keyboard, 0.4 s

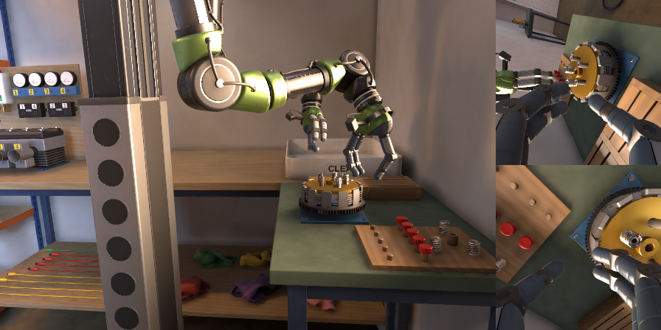R 271 191 809, -4 100 3, -67 -5 75, 31, tips 0 -24 145, 12 24 147, -12 24 147. L 196 152 1029, -2 48 -88, -14 87 48, 21, tips 0 20 145, 12 -18 146, -12 -18 146. Base. Camera 1167, -1 20 98, 100 3 0

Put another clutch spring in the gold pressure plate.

R> d66 f34 s49 k1 e1 l1 L> x1
